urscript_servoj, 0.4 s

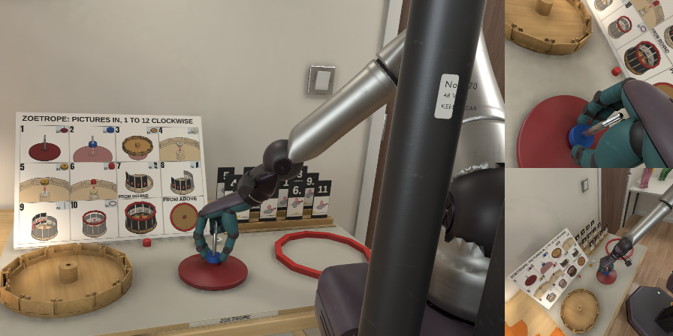R joints 7 51 47 111 -67 7 22, 420 318 56, -8 4 -100, 44 90 0, 21, tips 16 26 124, 24 63 125, 6 62 125, -10 43 56, -22 41 51. Torso joints 698. Base. Camera -407 314 460, 96 -7 -26, -5 -100 8
servoj([0.1255, 0.8944, 0.8258, 1.9403, -1.1646, 0.1150, 0.3769])
rq_move(199)
set_thumb([0.016, 0.026, 0.124])
set_index([0.024, 0.063, 0.125])
set_middle([0.006, 0.062, 0.125])
set_ring([-0.010, 0.043, 0.056])
set_little([-0.022, 0.041, 0.051])
set_torso([0.698])
set_base([0.000, 0.000, 0.0000])

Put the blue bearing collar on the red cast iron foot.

servoj([0.1268, 0.8964, 0.8261, 1.9385, -1.1658, 0.1163, 0.3755])
rq_move(181)
set_thumb([0.016, 0.022, 0.124])
set_index([0.024, 0.068, 0.126])
set_middle([0.006, 0.066, 0.125])
